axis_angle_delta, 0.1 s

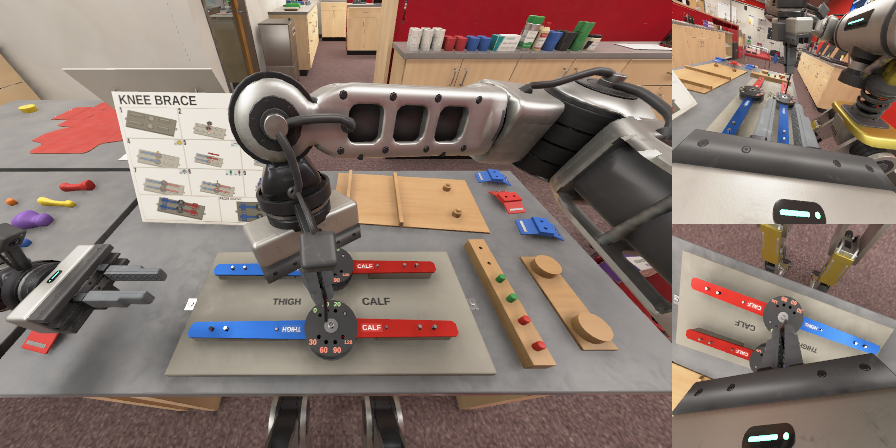R 255 19 153, -23 -14 -96, -53 84 1, 4. L 269 260 142, 0 -100 0, -100 0 0, 23. Base. Head 0 47. Camera 120 0 427, 68 0 -73, 0 -100 0

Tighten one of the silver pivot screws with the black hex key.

right position: -0.1 -0.6 -0.3; rotation: -0.22 -0.10 0.97 1.9; gripper: 0.0
left position: 0.0 0.0 0.0; rotation: -0.04 -0.19 -0.98 0.1
base: 0.0 0.0 0.0
